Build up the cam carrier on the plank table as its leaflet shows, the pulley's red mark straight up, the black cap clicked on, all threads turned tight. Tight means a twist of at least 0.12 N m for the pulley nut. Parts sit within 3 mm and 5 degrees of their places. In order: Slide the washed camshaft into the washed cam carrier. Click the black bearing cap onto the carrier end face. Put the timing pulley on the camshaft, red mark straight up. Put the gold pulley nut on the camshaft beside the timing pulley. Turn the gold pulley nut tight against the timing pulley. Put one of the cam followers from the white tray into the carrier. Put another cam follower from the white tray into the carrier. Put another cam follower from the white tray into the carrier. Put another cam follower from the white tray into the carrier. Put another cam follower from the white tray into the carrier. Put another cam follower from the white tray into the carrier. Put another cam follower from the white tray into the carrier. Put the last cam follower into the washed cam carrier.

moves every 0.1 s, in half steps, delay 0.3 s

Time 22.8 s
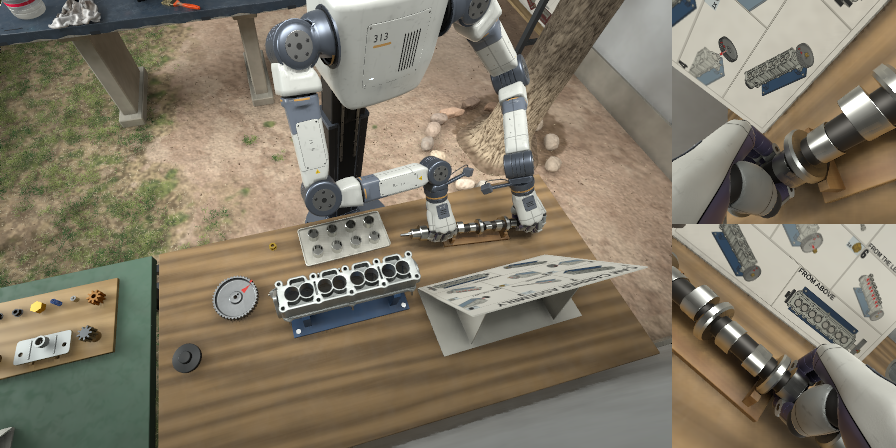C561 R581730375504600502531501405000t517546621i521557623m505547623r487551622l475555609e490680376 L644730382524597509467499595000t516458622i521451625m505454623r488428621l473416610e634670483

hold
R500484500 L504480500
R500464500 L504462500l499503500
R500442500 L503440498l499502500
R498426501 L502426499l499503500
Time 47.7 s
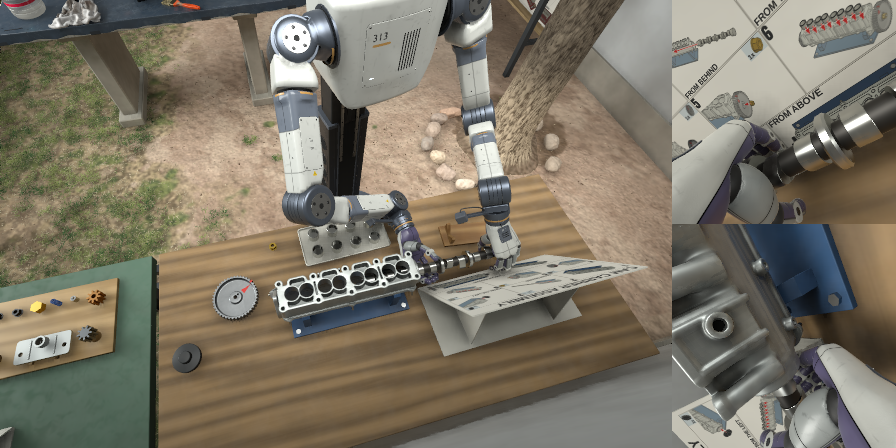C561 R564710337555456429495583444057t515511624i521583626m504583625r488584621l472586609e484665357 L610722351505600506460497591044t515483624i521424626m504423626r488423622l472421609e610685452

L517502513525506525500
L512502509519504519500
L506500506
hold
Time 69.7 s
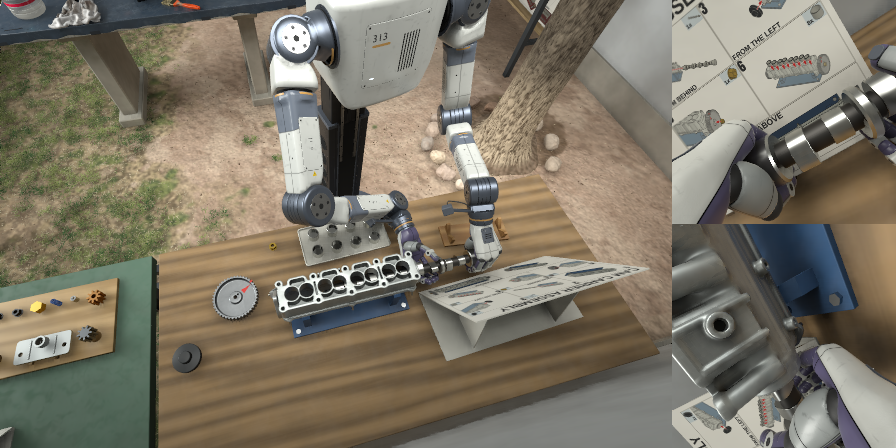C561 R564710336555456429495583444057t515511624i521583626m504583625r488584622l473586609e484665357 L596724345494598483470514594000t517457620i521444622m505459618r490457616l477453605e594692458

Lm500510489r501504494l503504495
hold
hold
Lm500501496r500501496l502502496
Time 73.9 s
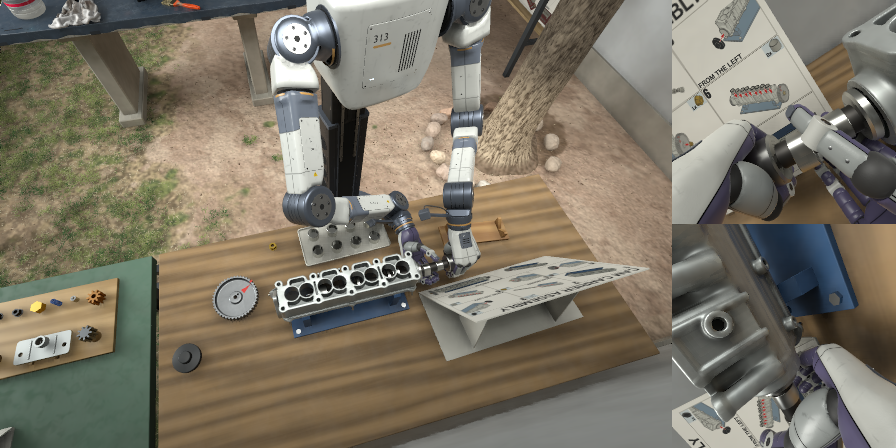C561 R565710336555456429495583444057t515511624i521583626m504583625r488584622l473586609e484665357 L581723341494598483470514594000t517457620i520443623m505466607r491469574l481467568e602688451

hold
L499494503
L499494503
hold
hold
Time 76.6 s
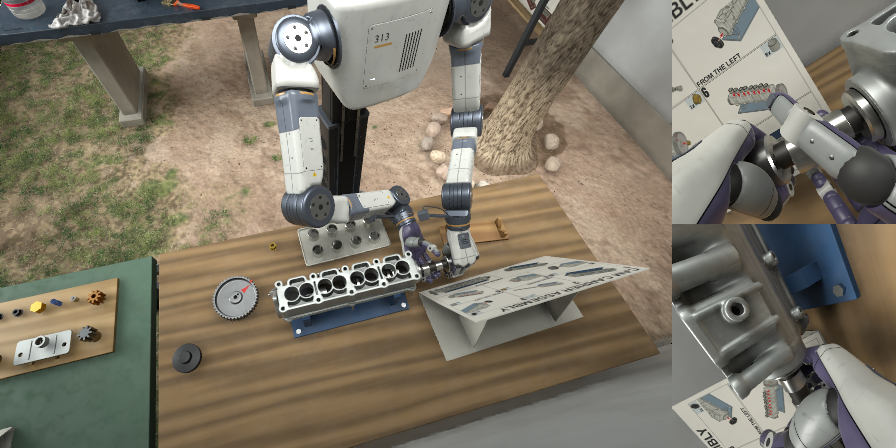C561 R565706338554456429495583445062t515510624i520593624m504583625r488584622l473586609e483664356 L580724341493598482469515594000t517457620i520444622m505466606r491469574l481467568e601688451

R499468503i502473500 L484518500
R499470503i502470500
R499472503i502466500
Ri502463500
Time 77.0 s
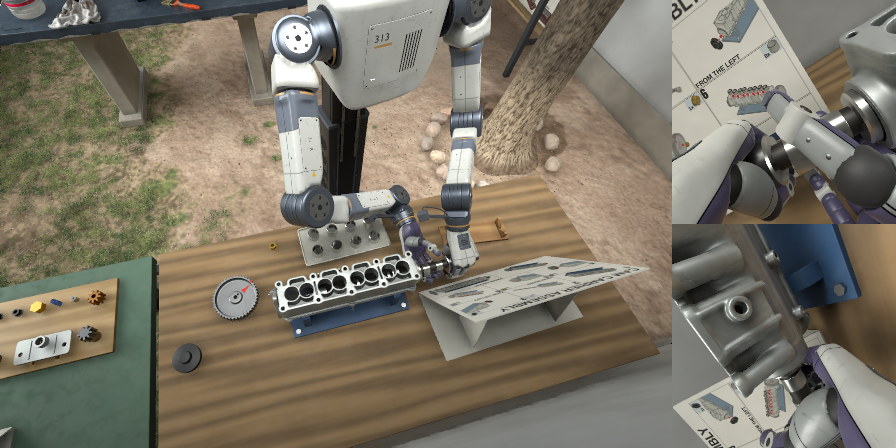C561 R565705338555456429495583445063t515510624i520595624m504583625r488584622l473586609e483664356 L580724340493598481469516594000t517457620i520445622m505466606r491469574l481467568e601688451

Ri502461499
L485518502
R499468503 L485522502
R500464504 L482526502
R499460506i502460498e505482485 L482528502
R499456506 L482532502
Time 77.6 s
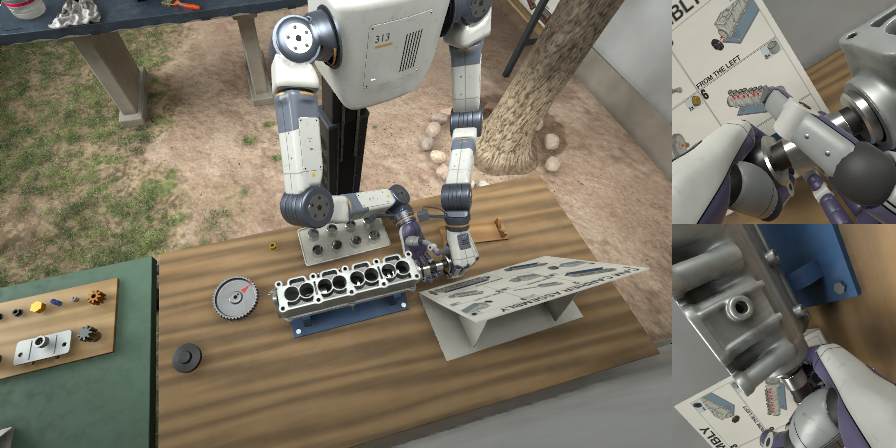C561 R565705338554456429496584445064t515510624i520596623m504584625r488584622l473586609e482664356 L580724340493598480470517594000t517457620i520446622m505466606r491470574l481467568e601689452

Rr500498499
Ri502455499
Rm501498500r500495499
hold
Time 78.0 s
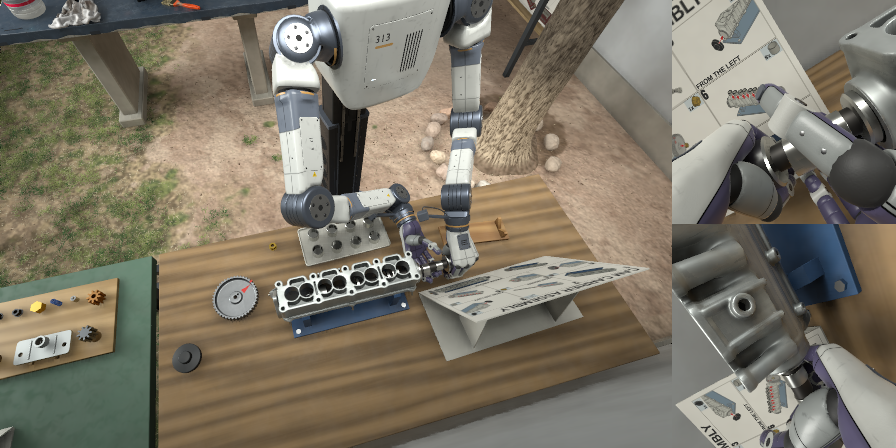C561 R565704338554456429497584446067t515510624i520601622m503585625r488587622l473586609e483663355 L579724339493598479470518594000t517457619i520446622m505466606r491470574l481467568e601689452

Ri503453499r500494500
Rm501497500r500493500l500498501 L482532504
R497462502
R497460502m501498500r500492500 L482534504
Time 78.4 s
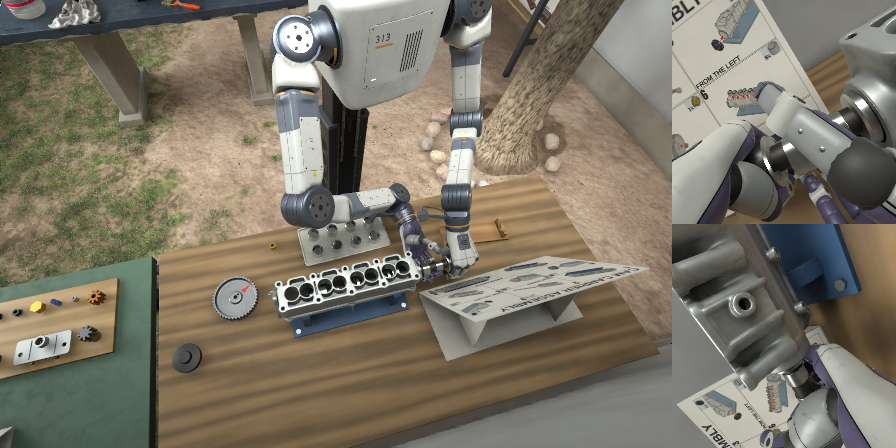C561 R565704339554455429497584446067t515510624i521601621m503584625r488587621l473587609e483663355 L579724339493598479470518594000t517457619i520446622m505466606r491470574l481467568e601689452

R497458502 L482536504
Ri501454500r500491499
Ri501454500r500490499
Rm501499500r500489499l501498500
Rr500488499
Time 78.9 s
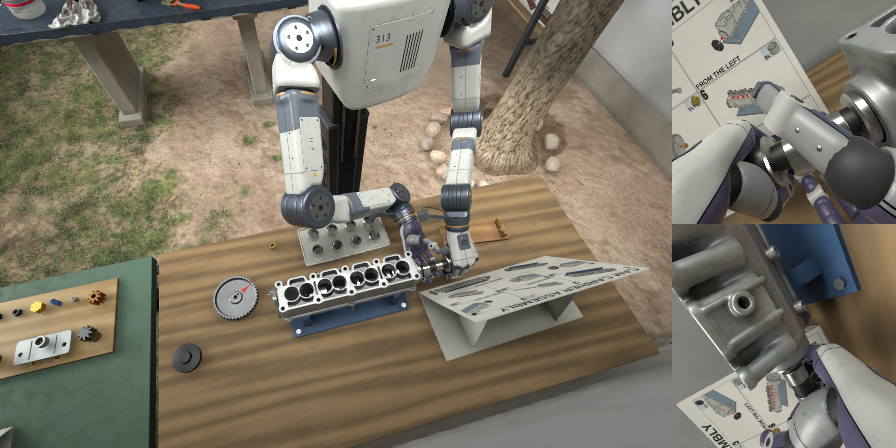C561 R565704339554455429498584446067t515510624i522603621m504583625r487588622l472587609e483663355 L579724339493597479470518594000t517457619i520446622m505466606r491470574l481467568e601689452

hold
Rr500487499l502497500
Ri501454501 L480538505
Rr500486498
L480540505
Rr501485498 L481540507
Rl503497501 L481540507
Rr501484498
hold
Rm502500500r501483498l503497500
hold
Rr501482497
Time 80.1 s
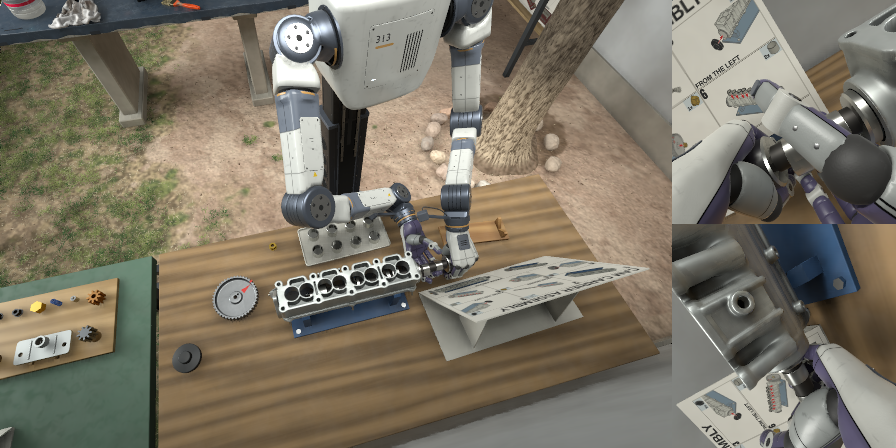C561 R565704339554456428497584446068t515510624i522603621m504583625r488587622l472586609e483663355 L579724339493597479470518594000t517457619i520446622m505466606r491470574l481467568e600689452

Rl504497500 L481540507
Rm501499500r500481497 L481542507
Rl504496501
Rr501481497
Rr501480497
Ri501453500
Rr501479496
hold
Rr501479496
Rr501478496l504496500 L480540505
hold
L478538506
Rr501478496l505496500 L478536506
Rr501477496 L477534505
L477534505
hold
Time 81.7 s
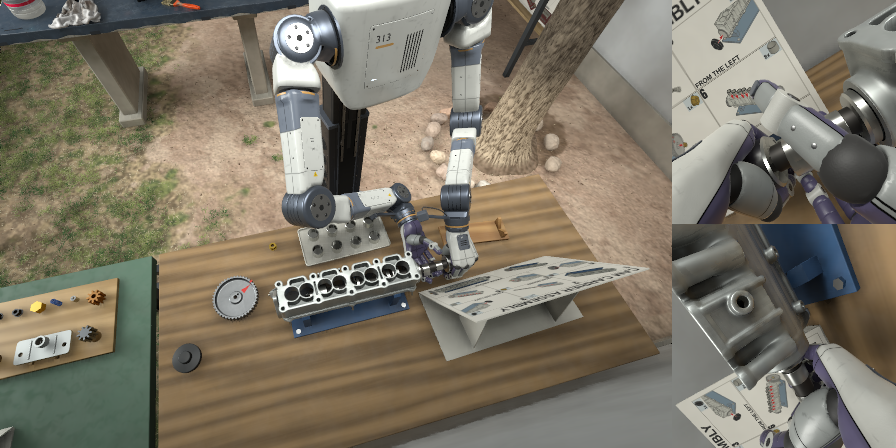C561 R565704338553456428497584446067t515510624i522602621m504583625r488586621l472586609e483663355 L579724339493597478470518594000t517457619i520446622m505466606r491470574l481467568e600689452

Ri502455501m501500500
Rl505496500
Rr500478495
Ri501455501m500501500l505497501
Rr500477495l504496501 L477538505
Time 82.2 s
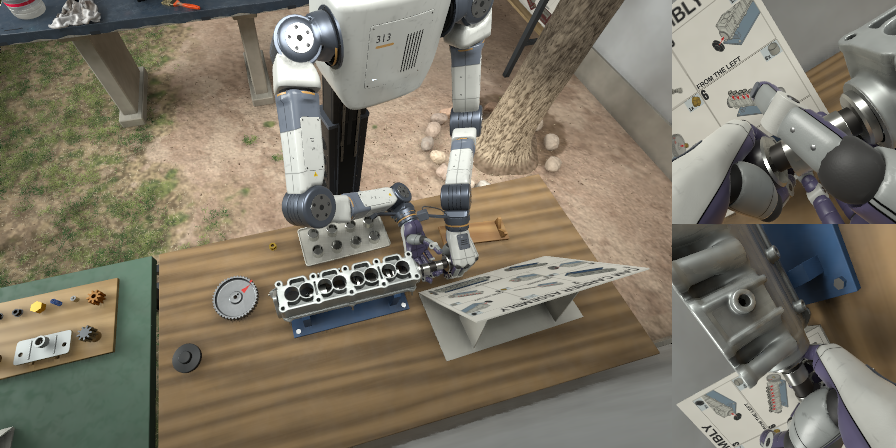C561 R566704339553456428496584446067t515510624i523602621m504583625r488585622l474586609e483663355 L579724339493597478470519594000t517457619i520446622m505466606r491470574l481467568e600689452

Rl502495501 L477542505
Rl501495501 L480544505
Rr501477495 L480546505
Rl501494501 L480546505
R492496502499500498500t500498500i501455501m501502500r501479495l502496501 L492496502499500498500
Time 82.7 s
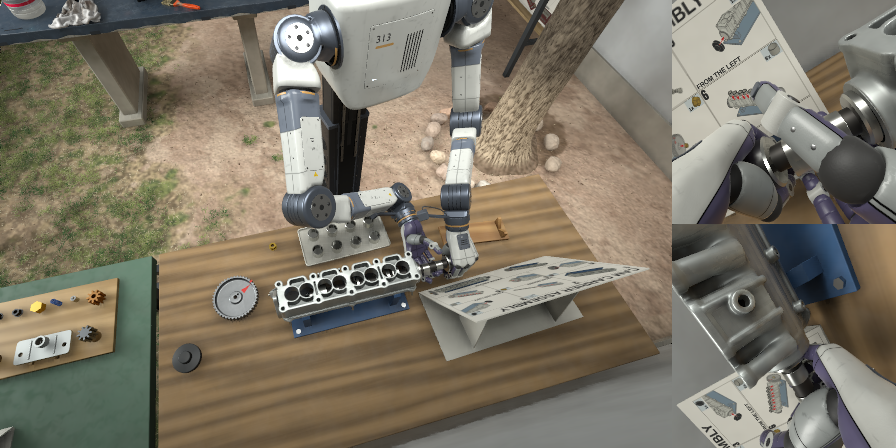C561 R565704338553456428496584446067t515510624i522602621m504584625r487585622l476587609e483663355 L579724339493597478470519594000t517457619i520446622m505466606r491470574l481467568e600689452

Rl501496501
Ri501461500r501483496l500499501 L491500501
Ri500472498m499500500l498504499
Rr501490497
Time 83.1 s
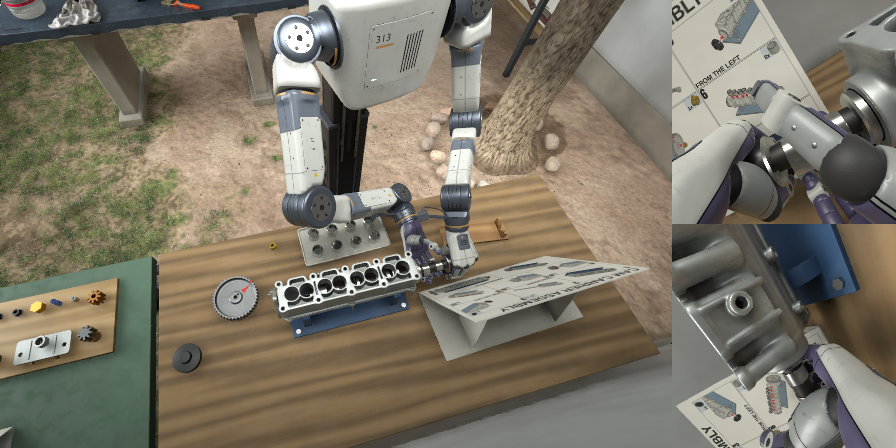C561 R565704338552455428498584446065t515510624i523597623m504584625r487581621l476585609e483664356 L579724339492597477470519593000t517457619i520446622m505466606r491470574l481467568e600689453

Rr500492498l498504499
R492470510497500507500r500493498 L487510501509500499500
R492464510i499472498r500495499 L485516502511500498500
R493458507495500508500r500496499 L483522503513502499500
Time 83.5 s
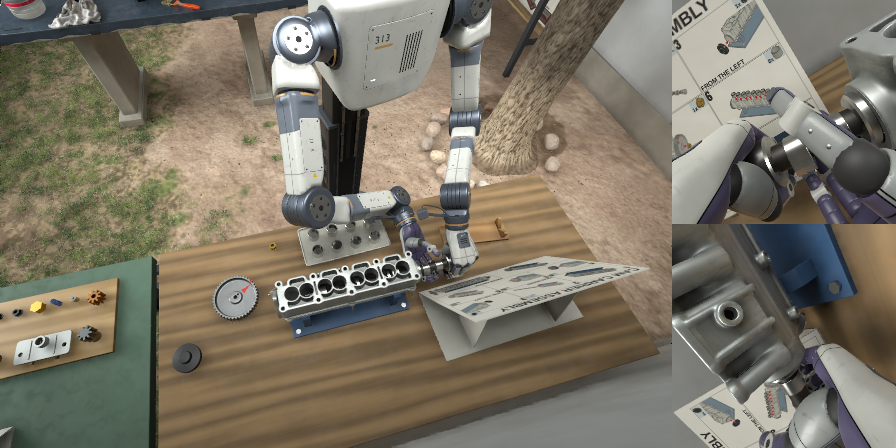C561 R565706337552455427498584446062t515509624i524586625m504586625r488576620l474585610e483664356 L579723339493597475470521593000t517457620i520446622m505466606r491470574l481467568e600689454

R493456507495498508500r500497499 L482530504513502499500
R493454504495500508500r501497500 L479534504515500498500
R493454504i501464498r501496500 L479538504
Rr501496500 L479538504
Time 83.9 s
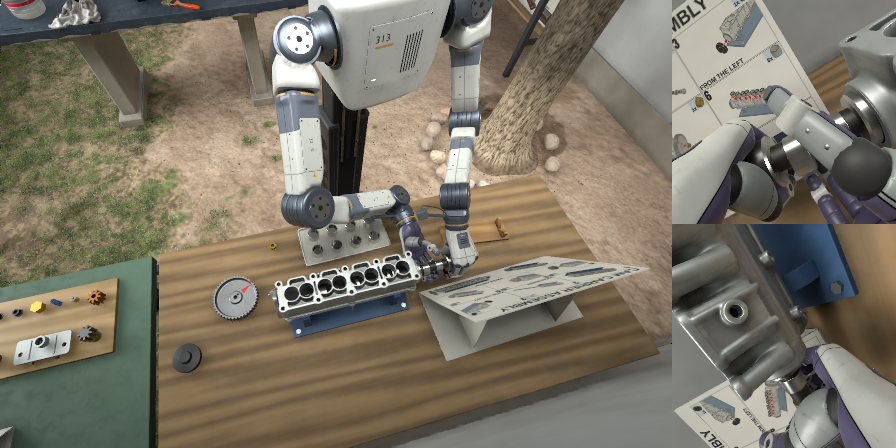C561 R565705338553455428498584446065t515509624i522592625m504585625r487579621l473588609e482664356 L579723339493597477470520593000t517457620i520446622m505466606r491470574l481467568e600689453

R494460501i502458499
R492496502499500498500t500499500i503458500m501500500r501495500l500501500 L492496502499500498500
Ri503457500
R490494504500500504500i502462499r500497500
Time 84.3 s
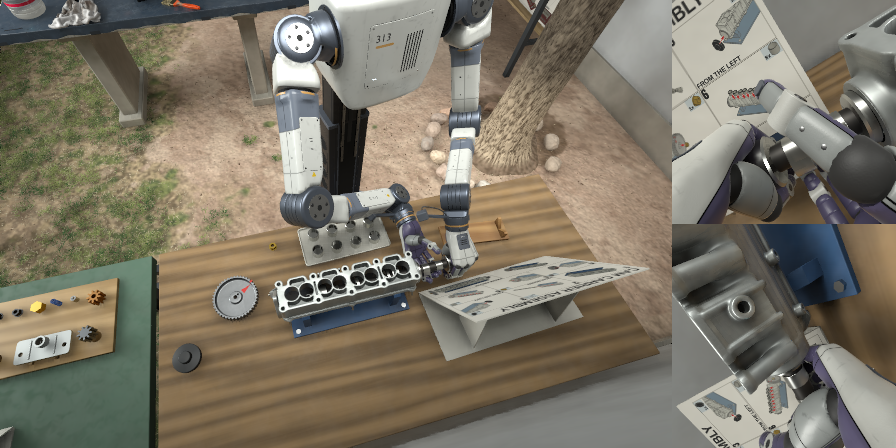C561 R565704338553455428498584446070t515508624i519601622m503586625r487585621l473588609e482663355 L579724340493597479469518593000t517457619i520446622m505466606r491470574l481467568e600689452

Rr499503500
Rr499505500
R493484507i501471498r500505500
R494490506498502508500i501472498r500503500 L488500500508502498500
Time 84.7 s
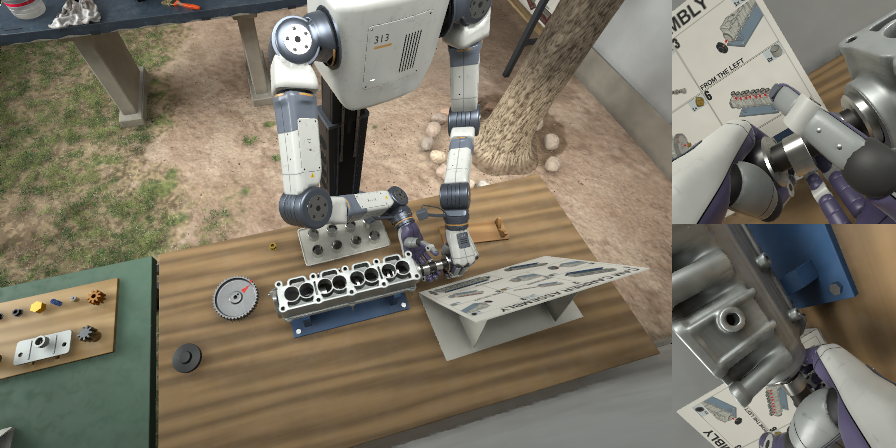C561 R564706338552454428501584446064t515508624i521587625m504586625r488581621l473589609e482664356 L579723340493597476469520593000t517457620i520446622m505466606r491470574l481467568e600689453

R497494507496502509500 L487500501511502498500
R497498507497502511500i501473498 L484500500513502499500
R497498507496502509500i500475498 L483500499513502499500
R497496507 L483500499
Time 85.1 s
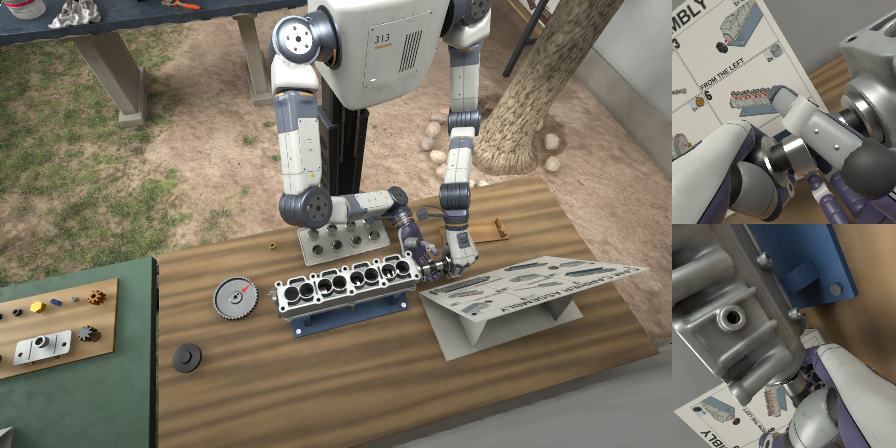C561 R564706338553454429500584446063t515508624i522586625m504586625r488586621l473589609e482664356 L579723340493597477469520593000t517457620i520446622m505466606r491470574l481467568e600689453

R499492506i499479498
R499486506i499481498
R499480506i499483498
R499474506i499484499 L483504499
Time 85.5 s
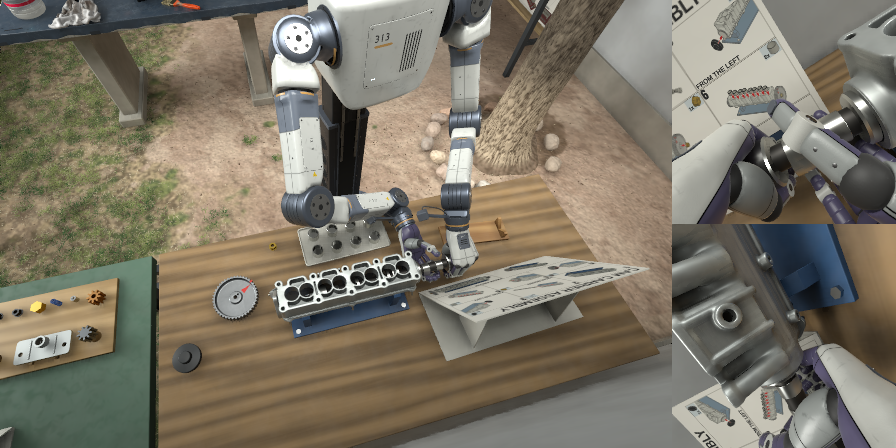C561 R565708338555455429496583444061t515508624i523581626m504586625r488586621l473589609e483665357 L579723340493598481470516594000t517457620i520446622m505466606r491470574l481467568e600689451

R499470506i499484499 L483510499
R499466506 L481514500
R498464504i500479499 L481518500
hold
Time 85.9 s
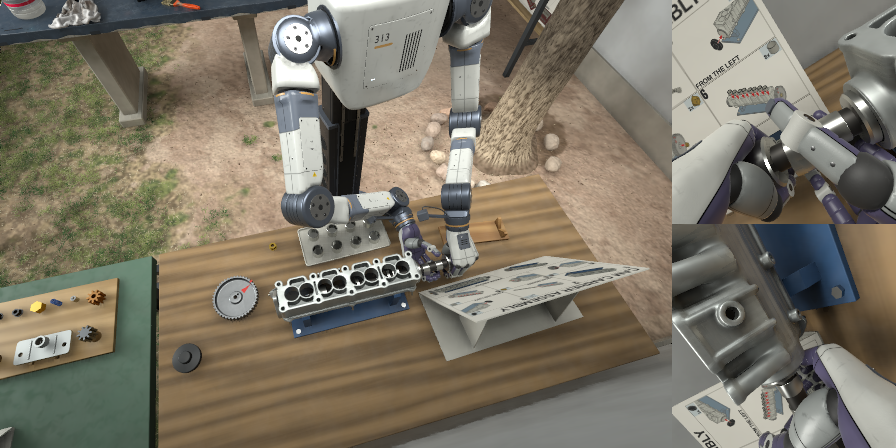C561 R565707338555456429496583445062t515508624i522584625m504586625r488586621l473589609e483664356 L579723340493598481469516594000t517457620i520446622m505466606r491470574l481467568e600689451

Ri501472500
R499474503i501469500
R499474503i501467500
Ri501466499
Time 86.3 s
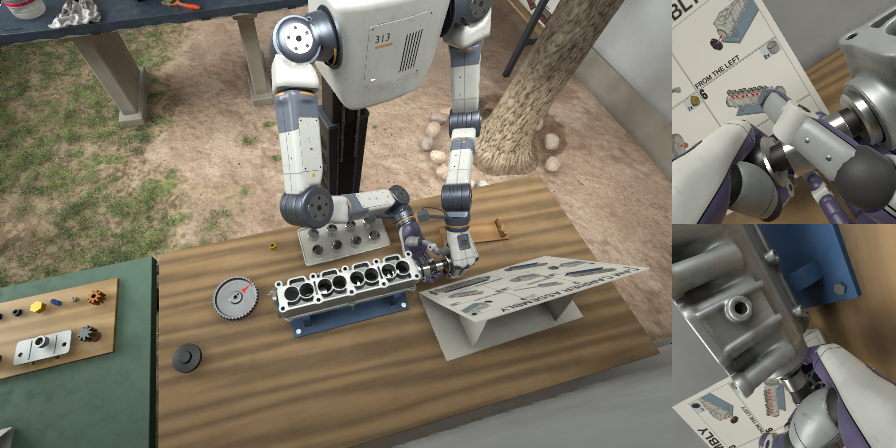C561 R565705338555456429496584445068t515508624i520595624m504586625r488586621l473589609e482664356 L579724340493598481470516594000t517457620i520446622m505466606r491470574l481467568e600689451

R499472503i502465499 L480520503
R499470503 L479524504
R499468503 L479528504
L479530504
R498466504 L477532505
Ri502464499 L477534505
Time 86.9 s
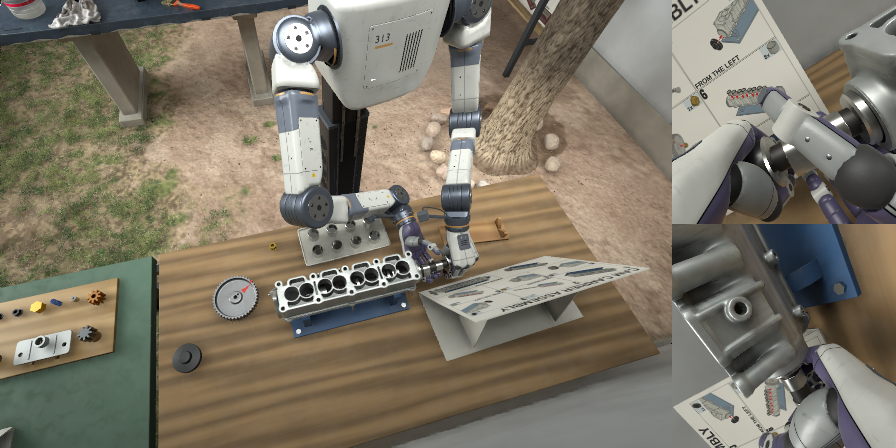C561 R565705338554456429497584446068t515507624i520595624m504586625r488586621l473589609e482664356 L579724340493598480470516594000t517457620i520446622m505466606r491470574l481467568e600689451

R499466503 L477534505
hold
R499466503497502507500
hold
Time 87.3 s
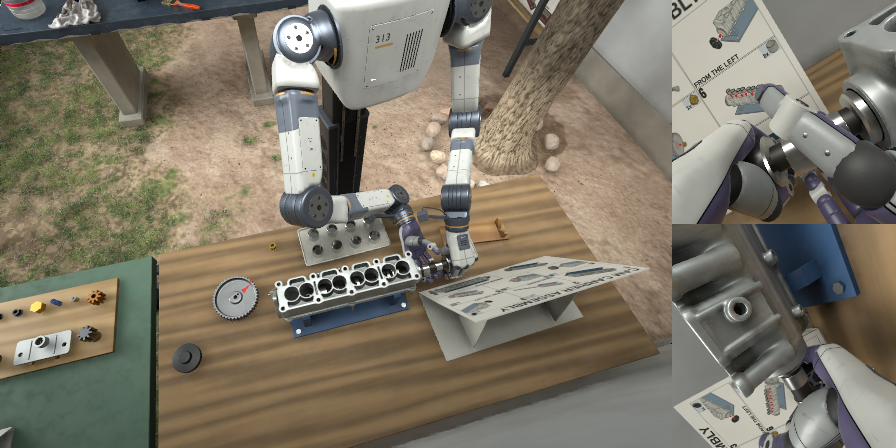C561 R565705338554455429497584446069t515507624i520597623m504586625r488586621l473589609e482664356 L579724340493598480470517594000t517457620i520446622m505466606r491470574l481467568e600689452

hold
Ri502460499
L478534502
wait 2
R498468501i502460500 L478536502
hold
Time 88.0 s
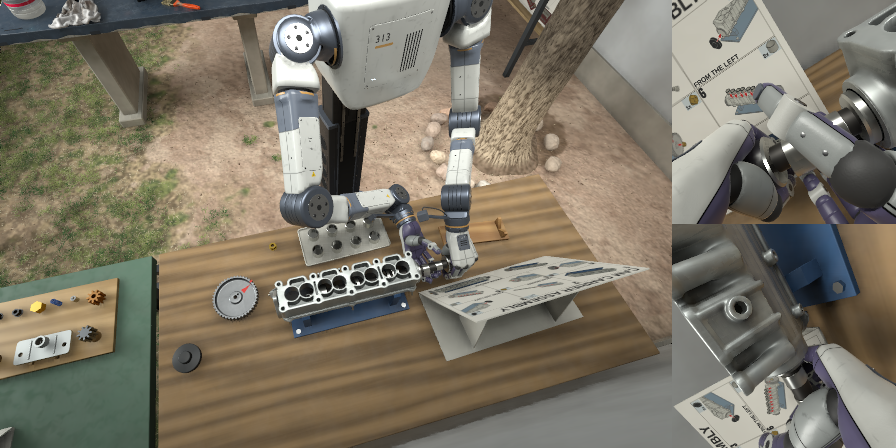C561 R565705338554456429497584446070t515507624i521598623m504586625r488587621l473589609e482664356 L579724340492598480470517594000t517457619i520446622m505466606r491470574l481467568e600689452

hold
L475534501
L472534501
L471532499
L471530499
hold
L471528499
hold
Ri502459499
